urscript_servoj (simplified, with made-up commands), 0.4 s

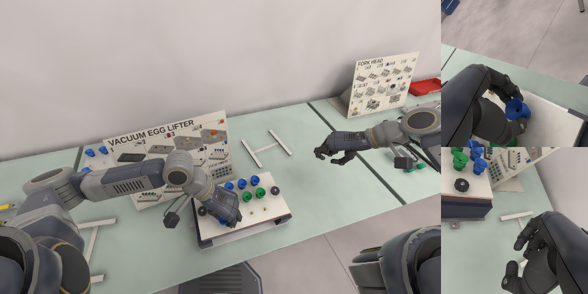R joints 85 75 -82 89 108 -79 -65, 421 -363 193, 1 0 -100, 42 91 1, 7, tips 17 30 107, 18 63 108, 7 43 74, -10 40 66, -21 39 59. L joints 39 60 -99 119 80 -65 -33, 247 -10 135, -3 -1 -100, 34 94 -2, 20, tips 14 -29 124, 24 -65 125, 6 -64 125, -11 -43 56, -22 -42 51. Torso joints 669. Base. Head 0 52. Camera 108 -2 673, 61 0 -79, 0 -100 0
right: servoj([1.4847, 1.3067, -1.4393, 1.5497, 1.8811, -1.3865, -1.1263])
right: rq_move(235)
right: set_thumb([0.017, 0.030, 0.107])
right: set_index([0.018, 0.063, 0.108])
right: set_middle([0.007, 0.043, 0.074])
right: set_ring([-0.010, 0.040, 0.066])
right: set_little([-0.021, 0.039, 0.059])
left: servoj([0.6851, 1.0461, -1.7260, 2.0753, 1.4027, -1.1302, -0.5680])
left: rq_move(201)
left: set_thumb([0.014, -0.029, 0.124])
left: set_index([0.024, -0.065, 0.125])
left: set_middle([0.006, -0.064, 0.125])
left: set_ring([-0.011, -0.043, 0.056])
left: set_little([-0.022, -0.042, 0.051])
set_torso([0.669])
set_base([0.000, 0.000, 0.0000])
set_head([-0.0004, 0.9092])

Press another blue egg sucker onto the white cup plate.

right: servoj([1.4823, 1.3071, -1.4391, 1.5467, 1.8813, -1.3867, -1.1267])
right: set_middle([0.007, 0.043, 0.073])
left: servoj([0.6911, 1.0371, -1.7401, 2.0670, 1.3930, -1.1223, -0.5794])
left: rq_move(241)
left: set_thumb([0.015, -0.046, 0.119])
left: set_index([0.022, -0.055, 0.122])
left: set_middle([0.005, -0.057, 0.122])
left: set_ring([-0.011, -0.044, 0.055])
left: set_little([-0.021, -0.041, 0.052])
set_base([0.000, 0.000, 0.0001])
set_head([-0.0009, 0.9071])
